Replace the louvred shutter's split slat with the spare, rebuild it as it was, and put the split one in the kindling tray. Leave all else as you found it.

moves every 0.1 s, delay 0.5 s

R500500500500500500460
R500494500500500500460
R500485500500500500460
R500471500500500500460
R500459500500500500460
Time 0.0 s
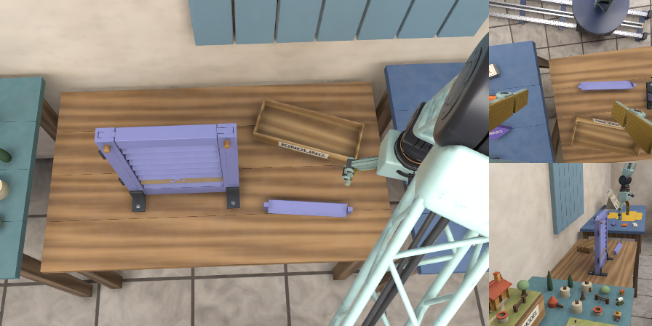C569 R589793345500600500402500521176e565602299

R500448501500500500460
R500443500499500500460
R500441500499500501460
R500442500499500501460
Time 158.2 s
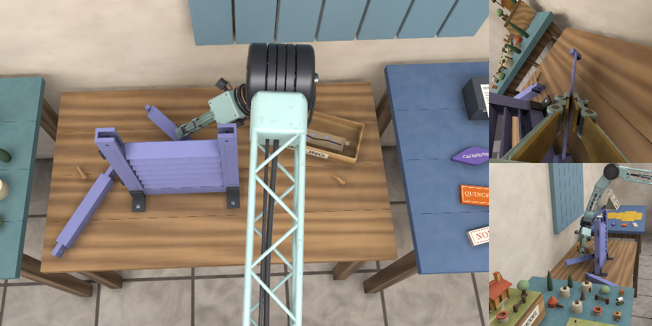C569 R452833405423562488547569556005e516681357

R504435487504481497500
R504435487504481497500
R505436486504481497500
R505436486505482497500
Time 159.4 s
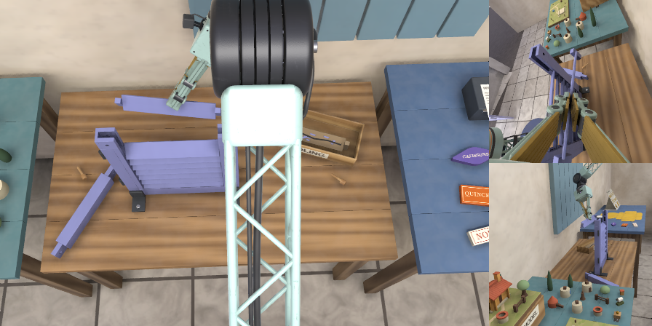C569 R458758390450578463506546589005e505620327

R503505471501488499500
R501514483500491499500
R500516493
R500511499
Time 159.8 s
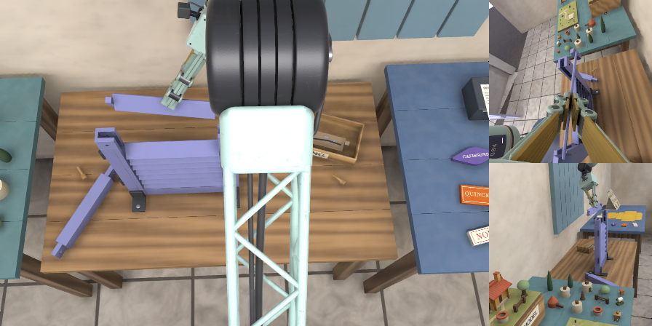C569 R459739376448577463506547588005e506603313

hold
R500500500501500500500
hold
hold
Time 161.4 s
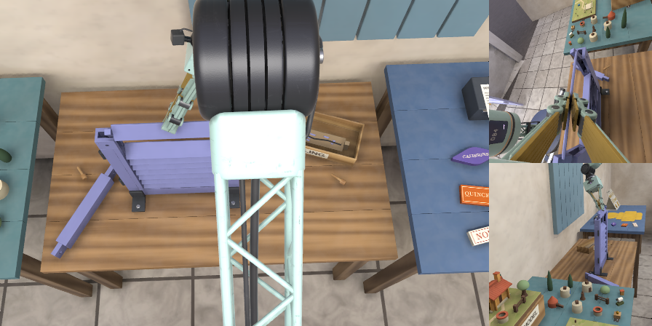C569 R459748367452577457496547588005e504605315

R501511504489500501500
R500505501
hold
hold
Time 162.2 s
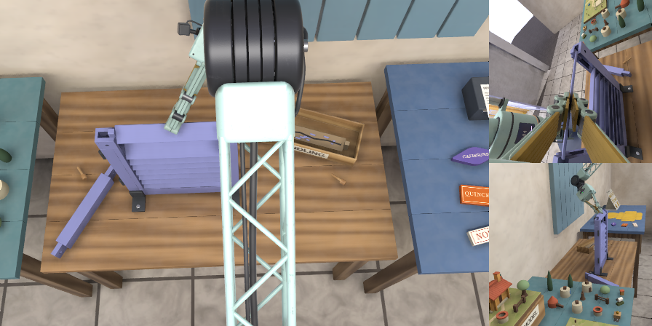C569 R460753370453561436496571571005e504627333

R500524500
R500518500
R500512500
R500508500
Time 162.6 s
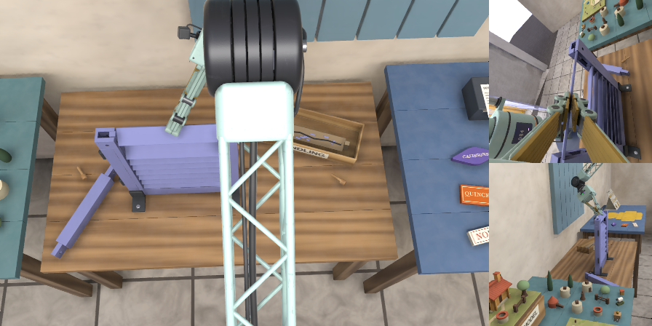C569 R459761370453560436496571570005e503631335

R500505500
hold
hold
R500500500500500500510
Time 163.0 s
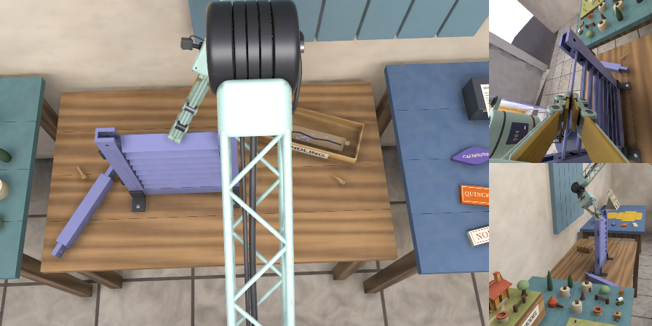C569 R459768370453560436496571570005e503636339

hold
hold
hold
hold
hold
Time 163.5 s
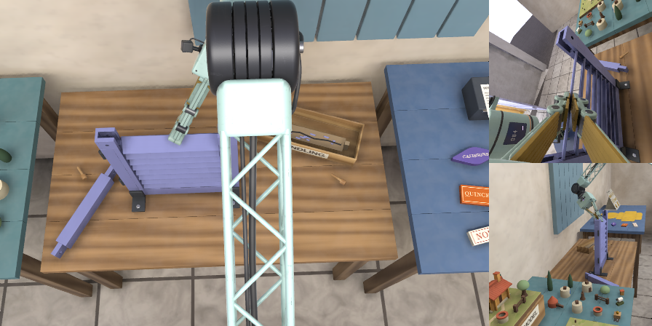C569 R459769370453561436496571570005e503636339

R508495506
R516489511
R522484514501500500500
R521482511502498500538
R512478500504494498500
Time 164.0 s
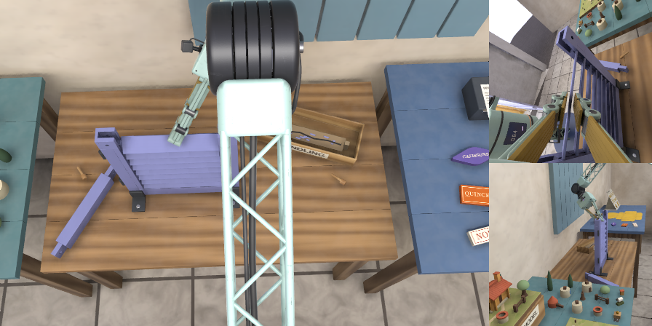C569 R459769370453561436496571570016e503636339

R501475486506489497500
R485473470510484496500
R474477462513481496500
R461487458513481497500
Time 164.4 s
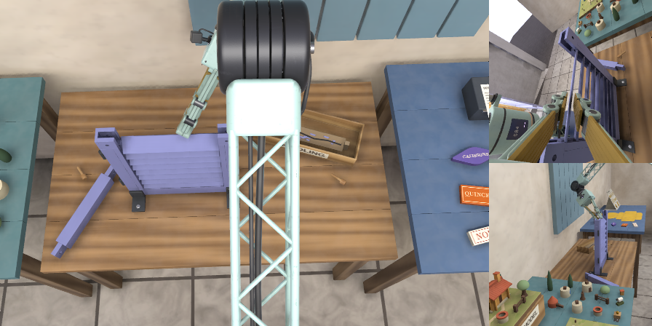C569 R468762375454562437495569572024e508635338

R453497458512482498500
R449504459512483499500
R448505458512483499500
R448504458512484500500
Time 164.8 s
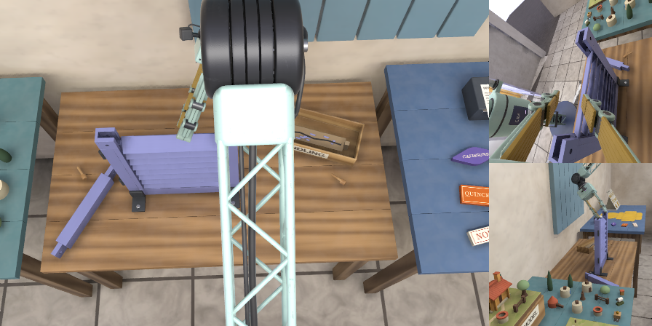C569 R463754365467571438484560578054e499619326

R448507460512484500500
R447510461512484501500
R447515463513484501500
R447523469513484502500
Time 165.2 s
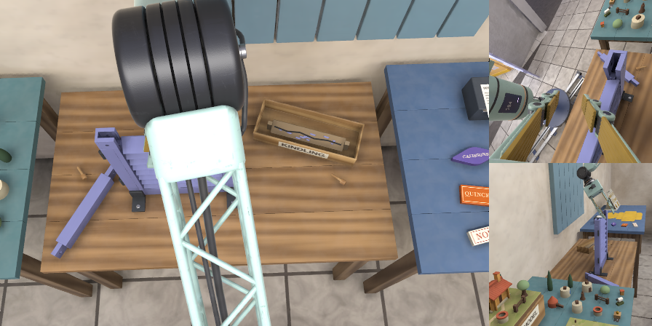C569 R444754348483582445465547581054e480605310

R448530475512484503500
R452541485511485503500
R457548494511486504500
R463554503510488505500
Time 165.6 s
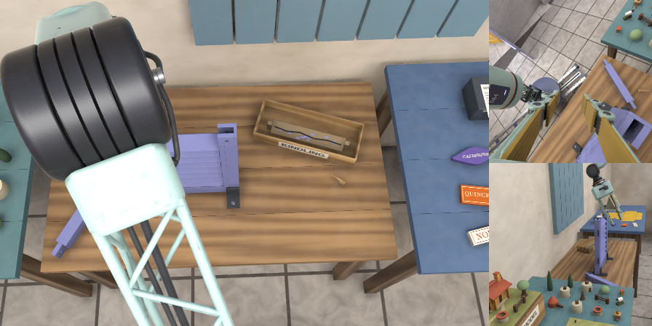C569 R422759332494590457446533578054e463597295

R470558510508490505500
R476560518507492505500
R480560522507493505500
R483561525506493505500
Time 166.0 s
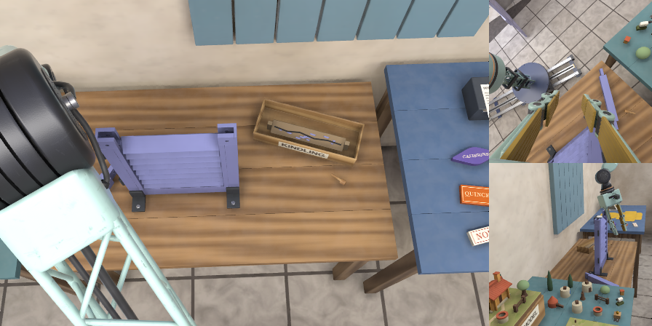C569 R400777324501596473427519566054e445601289

R484562525506494505500
R485561526506494505500
R485558525507494504500
R487553522506495504500
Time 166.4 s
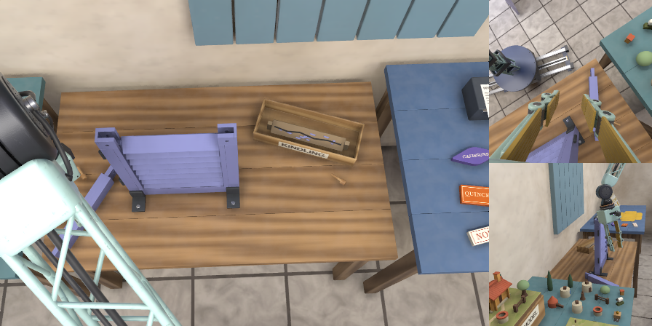C569 R391798330500598479419512558054e432616297

R489545519505496504500
R493532514505497503500
R496521510
R498510505503500502500
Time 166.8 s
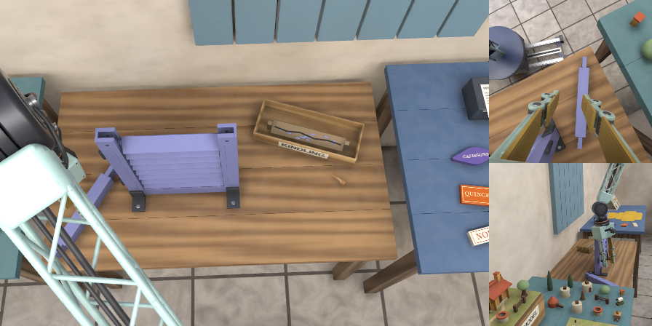C569 R384825341497599485413505549054e423636308

R500503503
hold
hold
R500509500
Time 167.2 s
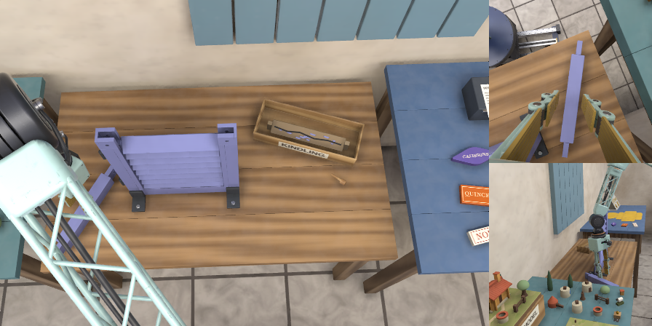C569 R381837345496599488411502545054e419648313

R500517499
R500525499
R500525500
R499521500
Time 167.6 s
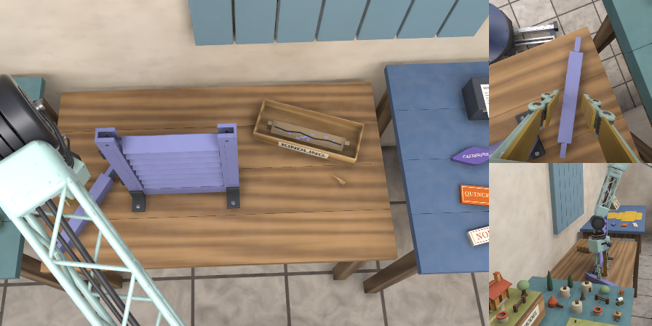C569 R381837346495599489411500546054e419648314

R500516499
R500507499
hold
hold
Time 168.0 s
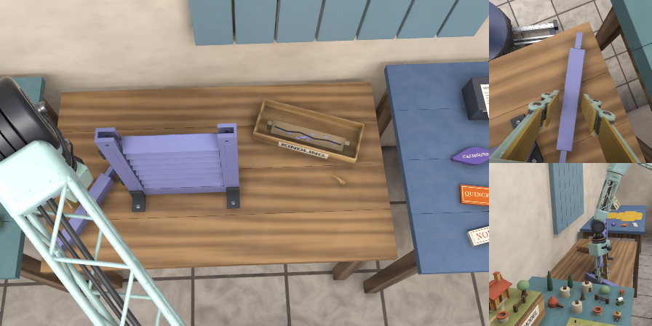C569 R381846346495599489411500546054e417655316

R500500500
hold
R500501500500500500460
R500500500500500500460
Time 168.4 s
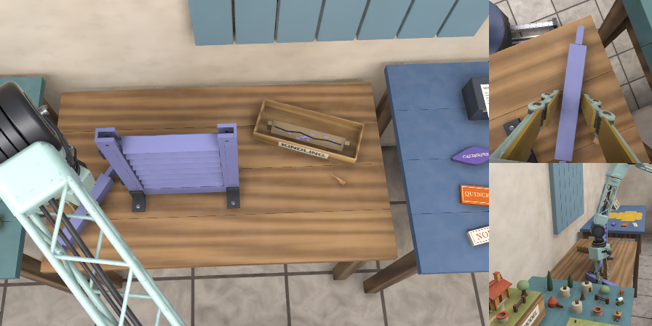C569 R381850346495599489411500546054e416659317

R500500500500500500460
R500500500500500500460
R500500500500500500460
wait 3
R500489500
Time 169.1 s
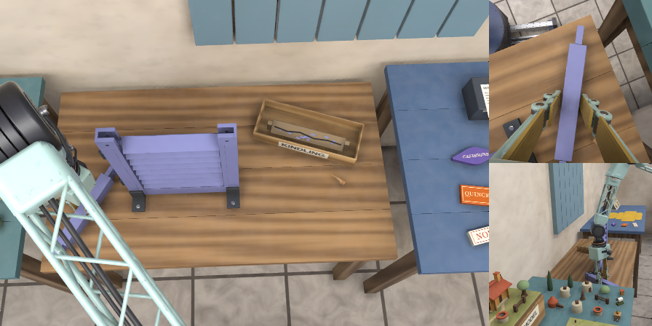C569 R381850346494599489411500546036e416659317

R500475501
R502456503
R503444507
R505436512
R507432516
R508431519
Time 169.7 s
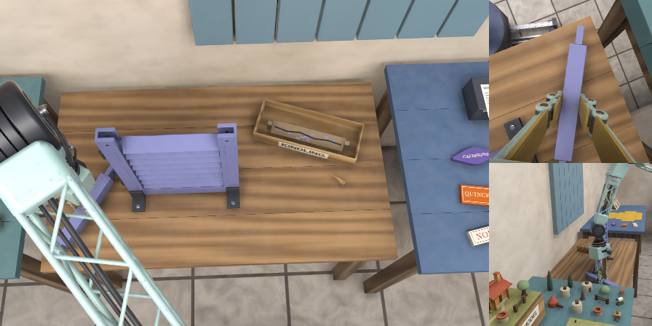C569 R381844346494599490411499546035e417655316

R509431519
R508432519
R508431519
R508431519
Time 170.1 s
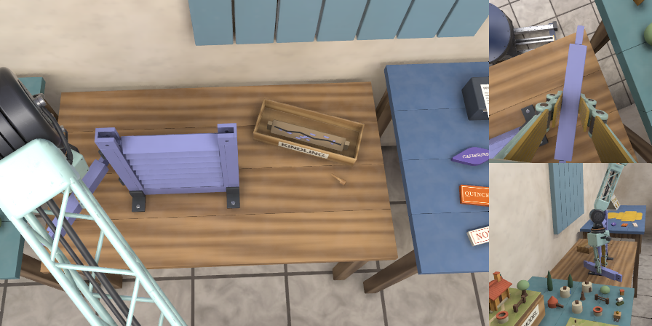C569 R383818351494599490411499546035e425636310

R509431519
R509432519
R511432518499501499500
R519434517498505498500
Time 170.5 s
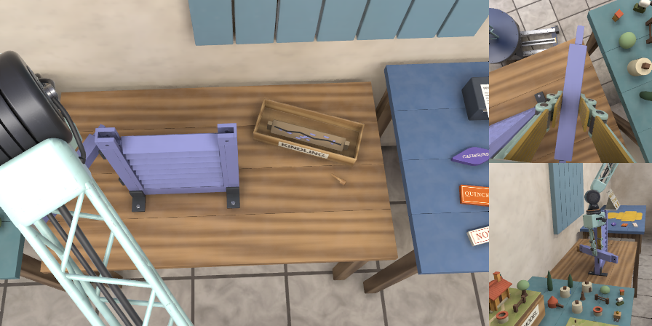C569 R386790358494599490411499546035e436620304

R529439514497511497500
R543449510496518496500
R555459505494524494500
R564471500493528493500
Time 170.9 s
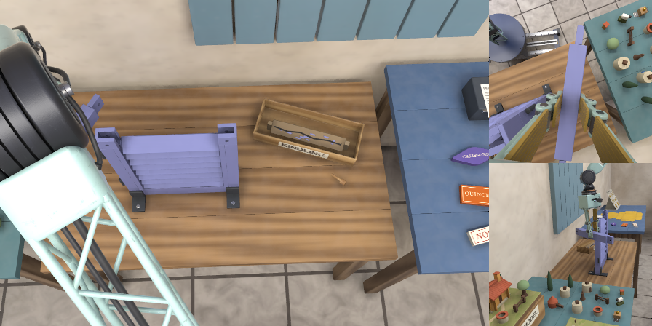C569 R391762366494599490412500547035e445607297

R568478498492531492500
R570485497491532492500
R570488497490532492500
R565494497490530494500
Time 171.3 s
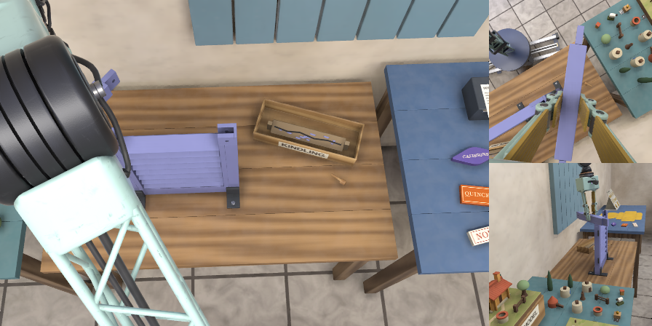C569 R409742369495599486428507569035e458597293

R559498498491527495500
R547508499492521496500
R534518499494515496500
R518522500497508497500
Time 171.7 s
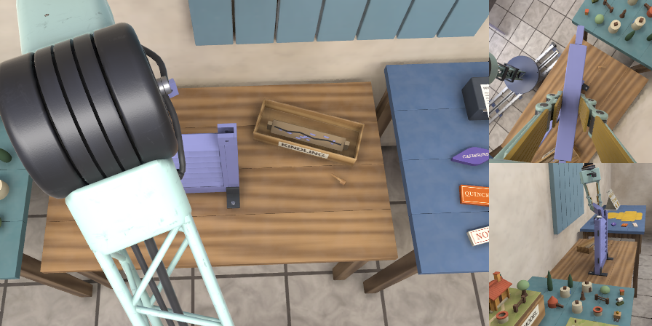C569 R437737368495597476467521592035e474592293

R507519500499503498500
R501511500
R500504500
hold
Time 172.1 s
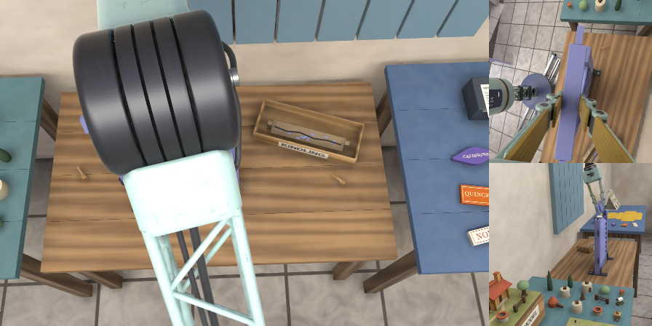C569 R453740368491595470493530595035e485593298

hold
R499502499
R499504499
R499505499500501499500
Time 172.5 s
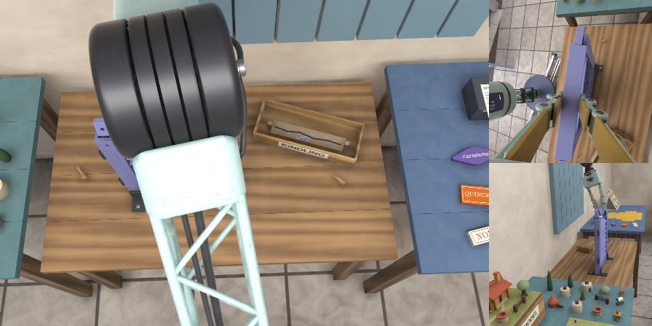C569 R455745368492595469496531595035e485596302

R499504500
R497503500500500499500
R497503500500499500500
R498504501500500502500
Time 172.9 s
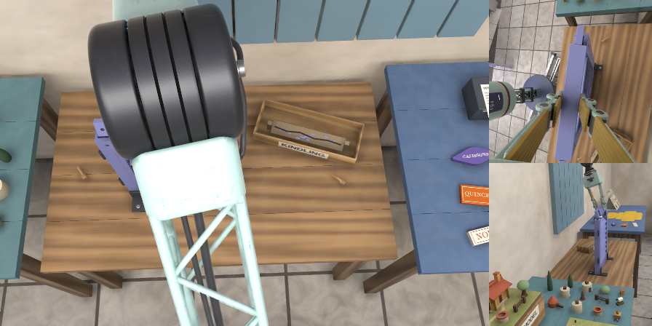C569 R455746367491595469496531595035e485596301

R500505501500500504500
R501505502503500503500
R501503501507500501500
R501504498513500500500
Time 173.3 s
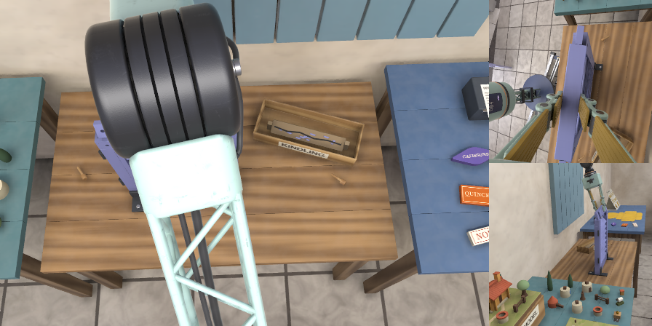C569 R454748367492595469496531595035e484596302

R501505496517500500500
R500509496518500500500
R500511496515500500500
R500507498508500500500
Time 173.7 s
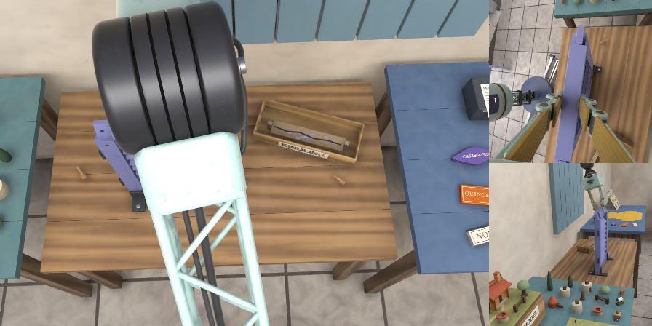C569 R454750368489595472495527596036e485595301

R500501499502500500500
hold
hold
R500507500
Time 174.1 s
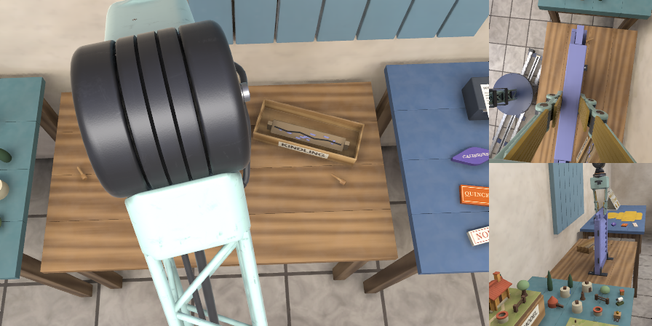C569 R454754365488599499495500600036e486585288

R500513500
R500515500
R501509500
R501504499
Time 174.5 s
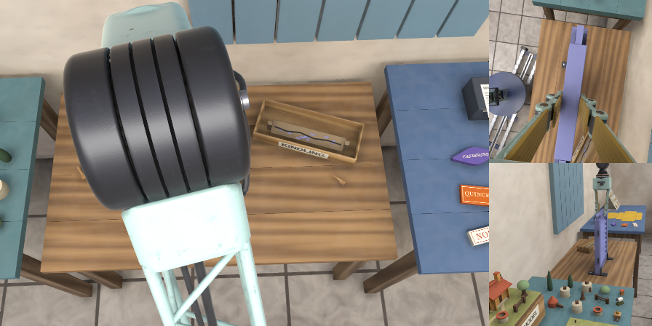C569 R454754365488599499495500600035e486585287

hold
hold
hold
R500499500
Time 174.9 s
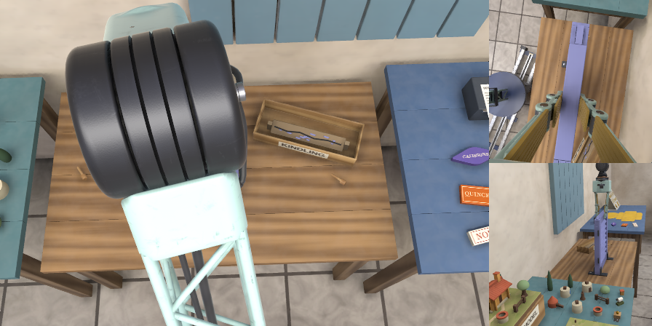C569 R455759365488599499495500600035e485587290

hold
hold
R500500500
R500500500500500500518
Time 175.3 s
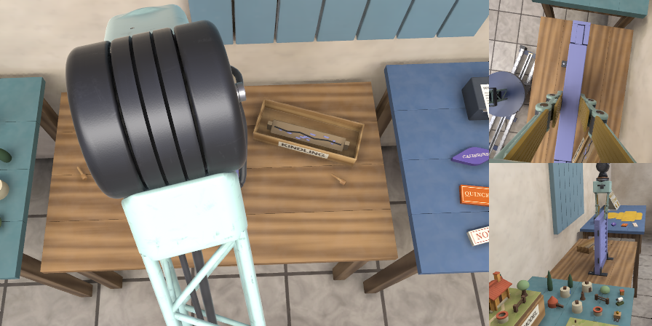C569 R455759365488599499495500600035e485587290

hold
hold
hold
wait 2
R500490500
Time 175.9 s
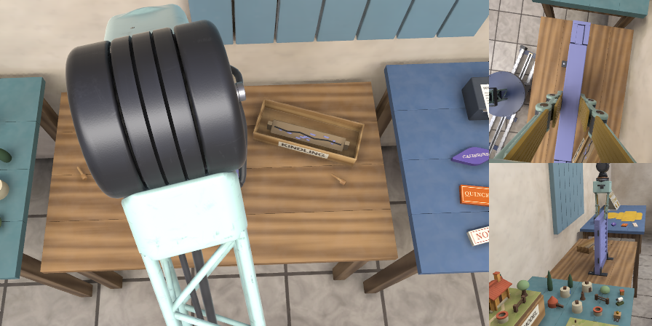C569 R455759365488599499495500600046e485587290

R499478500
R496467497500497500500
R491464492500492500478
R481472483500484499500
R469482475500477498500
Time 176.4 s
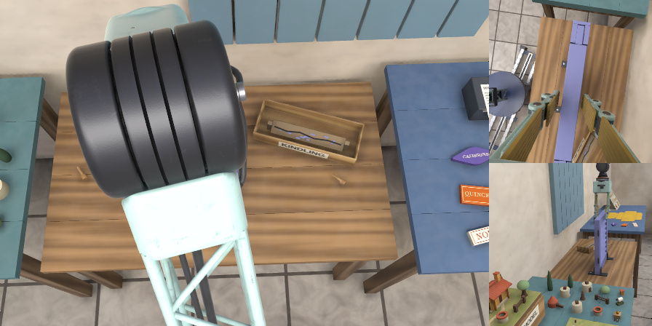C569 R455759365488599499495500600054e486586289

R455497471500474498500
R445508469499475498500
R441517470499478499500
R440522473499479500500
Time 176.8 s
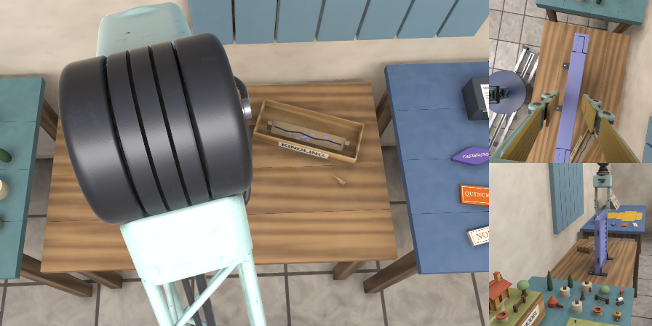C569 R452746363488599499488499599054e486580280

R442527476500478500500
R443533481500477501500
R447541490500475501500
R453548498500473501500
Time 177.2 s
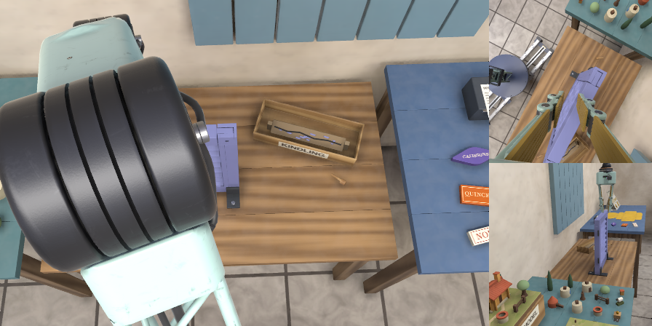C569 R434745351492600497454499589032e474581276

R461555507501473502500
R468559515502473502500
R476561522502473502500
R479562524502473502500
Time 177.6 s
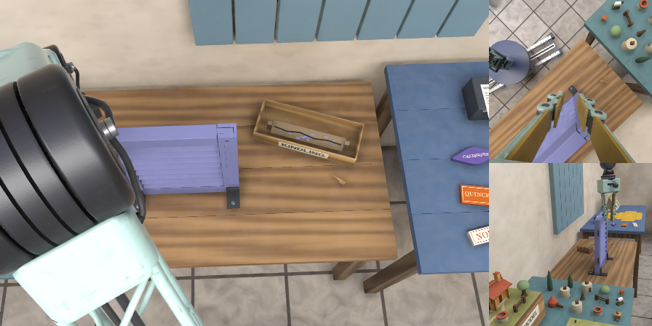C569 R410757342496600495429501570032e456589279

R481562526503473503500
R482562526503473503500
R481563526504473502500
R481562526504474502500
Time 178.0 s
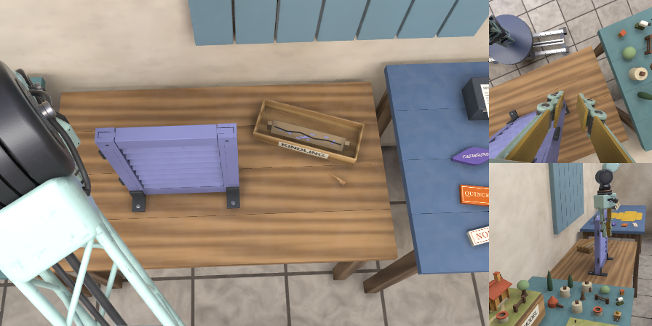C569 R395779345499600494407502537032e439606292

R481562525504473502500
R482560525504474502500
R484555523504477502500
R486546519504481502500
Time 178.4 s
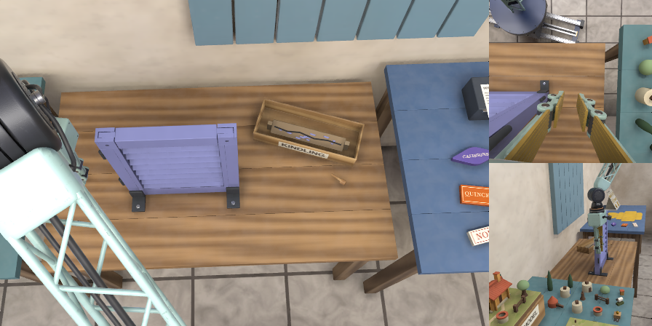C569 R387804355500600494400500499032e428628306

R491533514504486502500
R494522509503490502500
R497511505
hold
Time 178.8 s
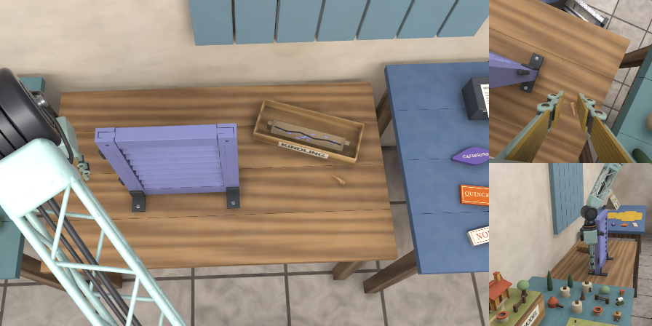C569 R378831366502600497409500459032e419651315

hold
hold
R502506502501497500500
R504514502500494500500
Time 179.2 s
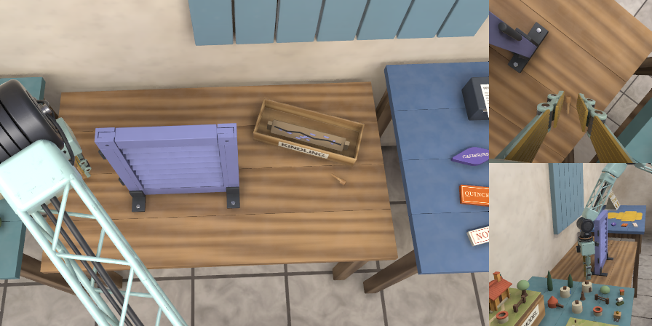C569 R375841370501600499416500445032e416660318

R504521501500495500500
R502522501
R500519500501499500500
R500515501
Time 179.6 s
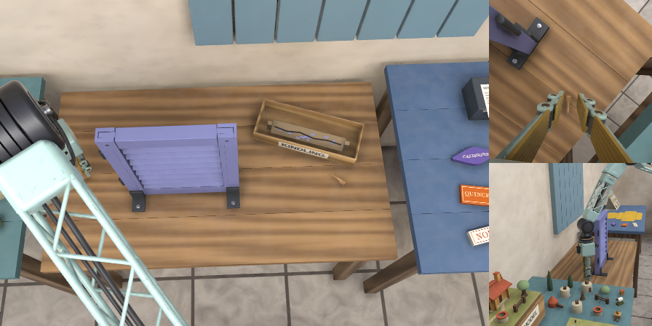C569 R375842370500600500416500445032e416660318

R500507500
R500503500
hold
hold
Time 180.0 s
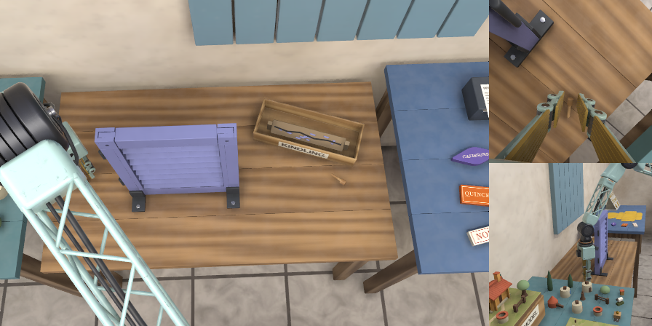C569 R376851371501600500420500440032e415667321

R500500500500500500468
hold
hold
hold
